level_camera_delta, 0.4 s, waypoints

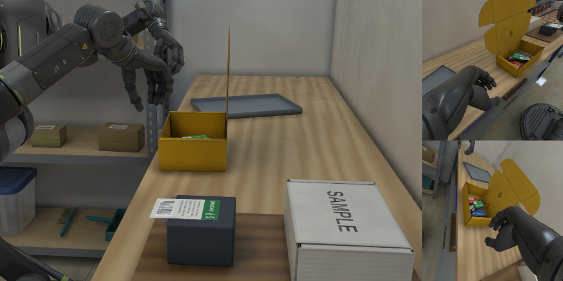R -139 278 1091, 10 99 14, 57 -17 80, 25, tips 15 27 125, 21 67 125, 4 67 125, -13 67 121, -27 69 109. L -149 308 1634, -21 87 -46, -91 0 42, 25, tips 15 -27 125, 21 -67 125, 4 -67 125, -12 -68 122, -27 -69 109. Base. Camera 1302, 0 32 95, 100 -1 0

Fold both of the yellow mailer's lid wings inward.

R529501493532523512501t500500499i500500500m500500500r500501500l500500500 L539494485477481501499t500500500i500500500m500500500r500500500l500500500 B500500500
